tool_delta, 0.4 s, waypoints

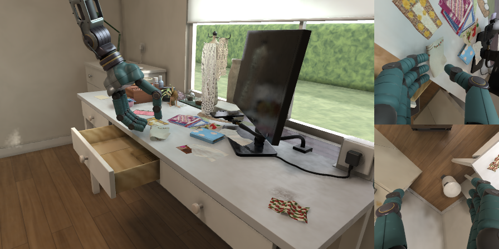R 272 162 157, 0 100 0, 15 0 99, 202, tips 0 -119 232, 37 116 235, 0 116 235, -37 116 235. L -145 324 975, 52 86 -1, 85 -52 -6, 47, tips 0 39 232, 37 -37 234, 0 -36 235, -37 -36 234. Camera 1145, 1 34 94, 100 -3 0

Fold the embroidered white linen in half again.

R500500500500500500500 L503515490532480544501t500500500i500500500m500500499r500499500
